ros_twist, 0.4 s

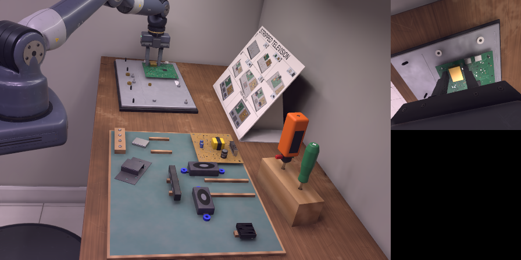R 633 350 44, 0 0 -100, 95 -32 0, 37. Base. Camera -112 -1053 635, 51 71 -48, 85 -51 14

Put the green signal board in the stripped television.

twist: {linear: {x: -0.004, y: -0.031, z: 0.055}, angular: {x: 0.00, y: 0.00, z: 0.00}}
gripper: {position: 0.037}
cmd_vel: {linear: {x: 0.000, y: 0.000}, angular: {z: 0.000}}
